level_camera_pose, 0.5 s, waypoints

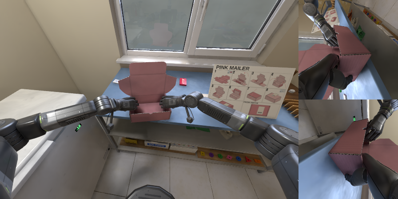R 113 519 479, 0 77 63, -100 2 -2, 6, tips 12 42 123, 21 63 124, 4 63 125, -12 63 121, -27 64 109. L -121 498 451, -7 74 66, -99 0 -11, 11, tips 16 -38 122, 21 -64 125, 4 -63 125, -12 -62 121, -28 -62 109. Base. Head 6 38. Camera 543, -1 69 72, 100 1 0
R528630370500577563400502498006t500500500i500500500m500500500r500500500l500500500 L470624363493574566401500489011t500500500i500500500m500500500r500500500l500500500 B500500500 E500500

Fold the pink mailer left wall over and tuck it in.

R529630370500577564400502497000t498509496i500498500m500494498r500498500l500501500 L469625363492575566401500488000t501495498i500507499m500503499r500501500l500501500
